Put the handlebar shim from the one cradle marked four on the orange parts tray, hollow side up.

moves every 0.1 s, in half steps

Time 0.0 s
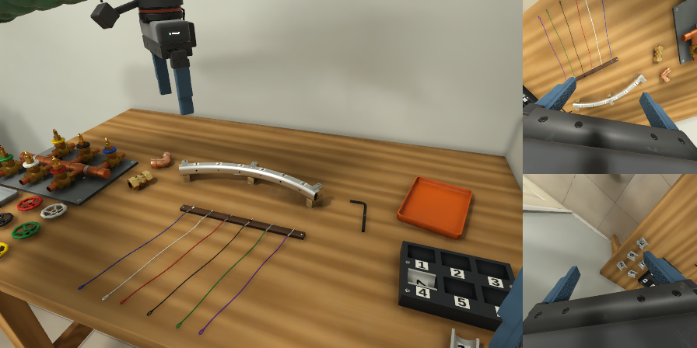C532 R544549267500600500449500586110e522525146 L461547388500600500449500586110e339506416

R498498498 L498496496500500500460
L510500492500502500460
L528504484500506500460
R500498496 L556510470500514500460
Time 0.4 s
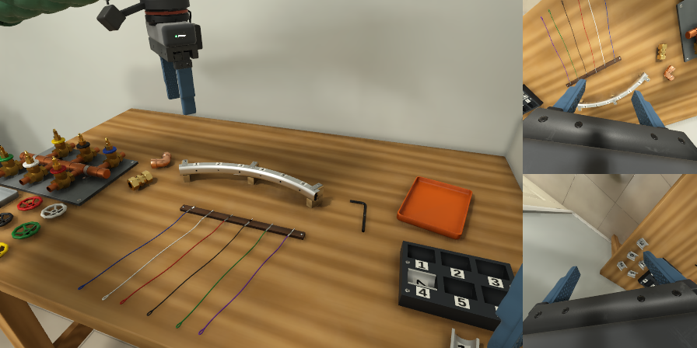C532 R544549267500600500449500586110e522525146 L465548386500600500452500588071e342508416

L582516455500520500460
L600522445502524500460
L606524443502524500460
L608524441500526498460
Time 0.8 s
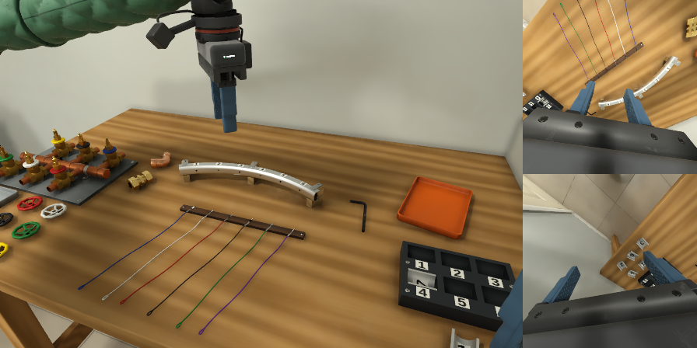C532 R544549267500600500449500586110e522525146 L487554375499600500468500595040e364517411

L606526441500526498460
L604526445502526498470
L606530443500526500500
R498496500 L606532445500526500500e616512453
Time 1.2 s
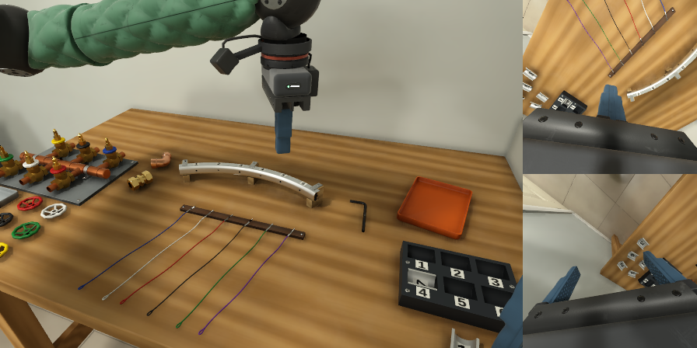C532 R544549266500600500449500586110e522525146 L509561363499600500486500599000e388523403

L606534445500526498500e612508451
L604538447500526498500e608508445
L602542445500526498500e608508439
L600546447502526498500
